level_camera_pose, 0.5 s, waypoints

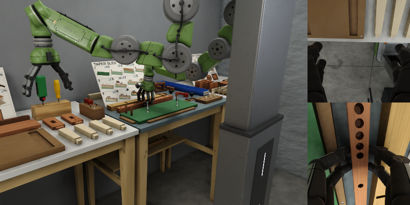R -52 410 1446, -13 98 14, -68 -19 71, 26, tips 18 -20 146, 18 22 146, -18 22 146, -18 -20 146. L -379 193 844, 0 100 0, 73 0 68, 126, tips 18 74 147, 18 -74 147, -18 -74 147, -18 74 147. Base. Camera 436, 0 27 96, 100 -1 0
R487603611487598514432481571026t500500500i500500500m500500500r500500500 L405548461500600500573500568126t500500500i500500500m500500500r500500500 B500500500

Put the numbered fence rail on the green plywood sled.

R487601611487598514432481570009t500526487i500463481m500463481r500536480
